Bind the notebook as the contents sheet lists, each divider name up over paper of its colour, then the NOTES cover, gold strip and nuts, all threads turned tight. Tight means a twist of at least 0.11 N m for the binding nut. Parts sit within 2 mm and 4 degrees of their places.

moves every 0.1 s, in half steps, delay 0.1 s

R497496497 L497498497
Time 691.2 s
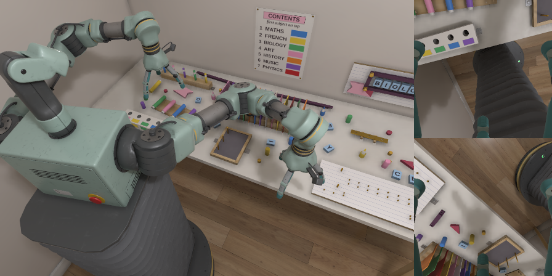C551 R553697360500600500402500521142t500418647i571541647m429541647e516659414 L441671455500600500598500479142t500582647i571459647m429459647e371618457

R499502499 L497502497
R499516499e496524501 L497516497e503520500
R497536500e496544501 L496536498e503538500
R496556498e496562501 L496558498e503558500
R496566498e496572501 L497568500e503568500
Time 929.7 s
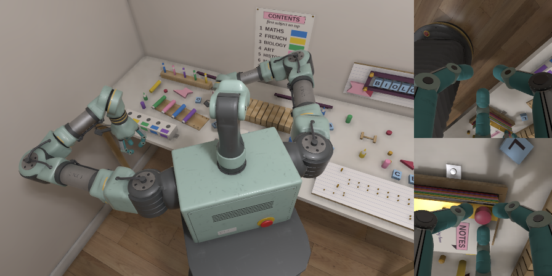C551 R502737454500600500562500579028t500478646i519511646m481512647e568654443 L412701404501600500431500572029t500523647i519489647m480489647e364660357

R501496499500340503500
R503498497500346500500
R504500499500372500500
R501502499500404500500
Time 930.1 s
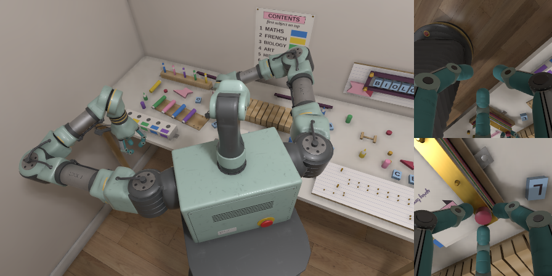C551 R502737454500600500486500599028t500478646i519511646m481512647e566650443 L412701404501600500431500572029t500523647i519489647m480489647e364660357

R503502500500442500500
R501500499
hold
hold
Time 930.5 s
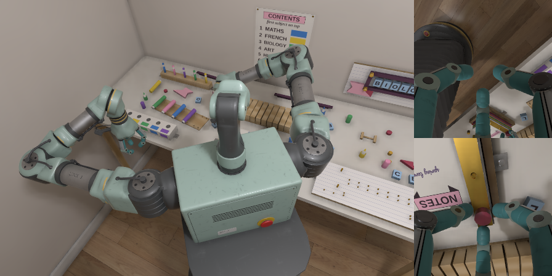C551 R502737455500600500462500592028t500478646i519511646m481512647e566649443 L412701404501600500431500572029t500523647i519489647m480489647e364660357

hold
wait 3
Rt500504500i496498500m505496499
hold
Rt500504500
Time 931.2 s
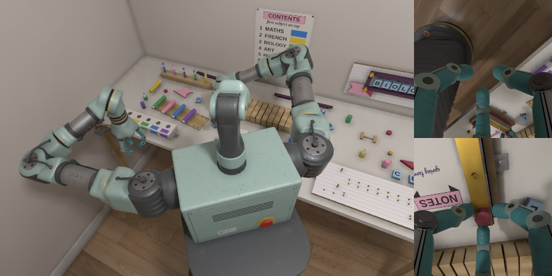C551 R502737454500600500462500592022t500480646i517510646m484509646e566649443 L412701404501600500431500572029t500523647i519489647m480489647e364660357

Rt500504500i496498500m504498500
Rt500504500i496498500m500501500
Rt500501500i499499499m502499499
Rt500503498i495497497m506496497
hold
R503498497500508500500
R503498497500522500500
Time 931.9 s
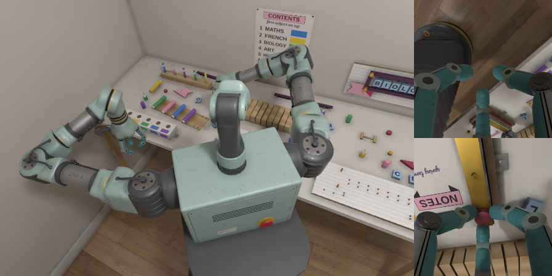C551 R502737455500600500462500592018t500483646i515509646m485508646e566649443 L412701404501600500431500572029t500523647i519489647m480489647e364660357

R503498497500552500500m505497498
R503498497500590500500
R501498499501622501500
R501498499501642501500
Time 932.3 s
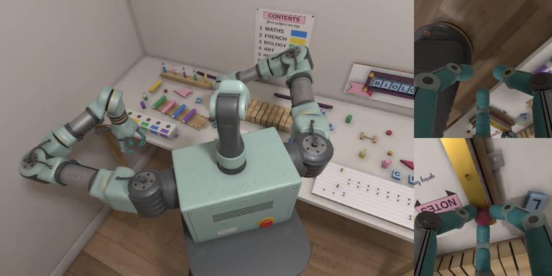C551 R502737454500600500490500599018t500483646i515508646m486509647e566651443 L412701404501600500431500572029t500523647i519489647m480489647e364660357

R503498497501650501500
R501498499500654500500i494498497m505496497
R501498499500656500500t500504498i493498497
R501498499500656500500t500505498i492498497m506495497
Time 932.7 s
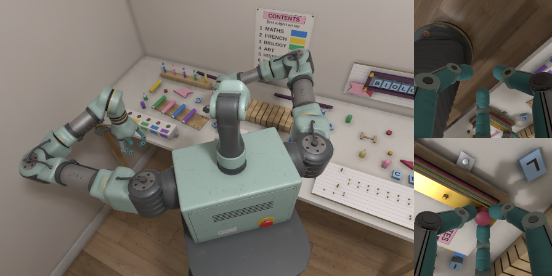C551 R502737454500600500562500578018t500483646i515508646m486508646e568655443 L413701404501600500431500572029t500523647i519489647m480489647e364660357

R501498499500656500500
R501498499500656500500m507495496
R501498499500656500500i493497497
R501498499500656500500
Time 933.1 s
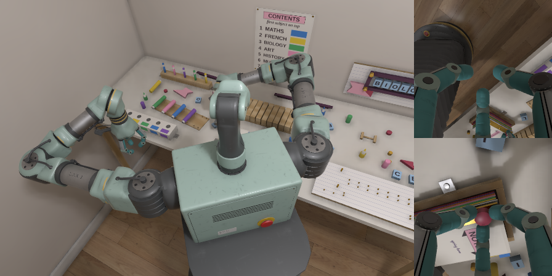C551 R502737454500600500600500508017t500483646i515509646m486508646e569659443 L412701404501600500431500572029t500523647i519489647m480489647e364660357

R501496499501656499500
R503496497501656499500
R503498497501656499500e504544496
R503498497500656500500
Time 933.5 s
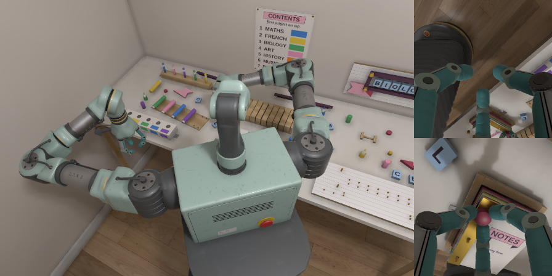C551 R502737454500600500574500433017t500483646i515508646m486508646e570664442 L412701404501600500431500572029t500523647i519489647m480489647e364660357

R504498499500656500500
R504496499500656500500
R504496499500656500500
R503498497500658500500
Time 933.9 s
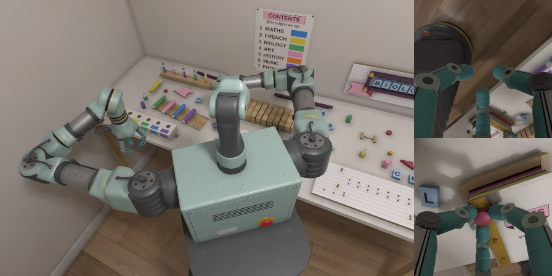C551 R502737454500600500502500400017t500483646i515508646m486508646e572671441 L412701404501600500431500572029t500523647i519489647m480489647e364660357

R503498497500656500500
R503496497500656500500
R503496497500656500500
R503498497500656500500
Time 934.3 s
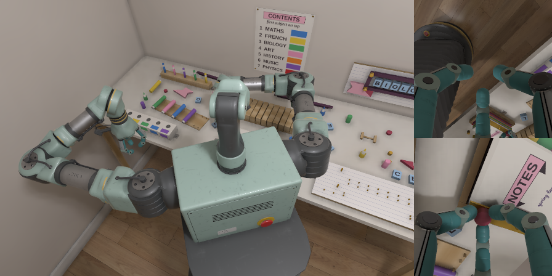C551 R502737454499600500428499431017t500483646i515508646m485508646e572677440 L412701404501600500431500572029t500523647i519489647m480489647e364660357

R503498497500632500500
R501498499500588500500
Ri492500497m505491496
hold
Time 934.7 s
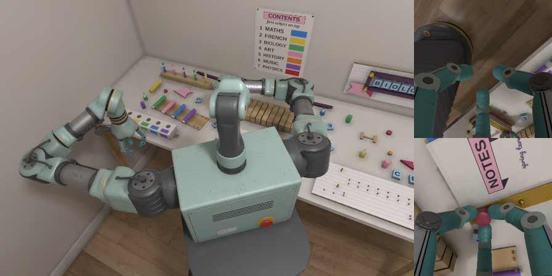C551 R502737454499600500401499488017t500483646i515506646m487511646e571682439 L412701404501600500431500572029t500523647i519489647m480489647e364660357

Ri493502498m504489497
hold
R503498497500502500500
R503498497
